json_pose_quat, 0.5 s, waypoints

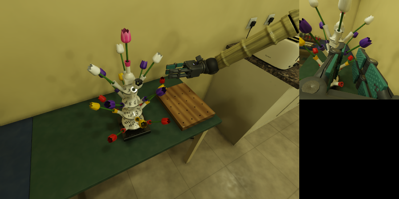R 858 -164 283, 34 94 2, 94 -34 -2, 26. Base. Camera 438 276 706, 55 -42 -72, -58 -82 3
{"arm": {"position": [0.858, -0.164, 0.283], "rotation": [0.416, -0.576, -0.400, -0.580], "gripper": 0.026}, "base": [0.000, 0.000, 0.000]}

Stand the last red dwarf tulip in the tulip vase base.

{"arm": {"position": [0.882, -0.243, 0.152], "rotation": [0.247, -0.716, -0.273, -0.593], "gripper": 0.025}, "base": [0.000, 0.000, -0.001]}
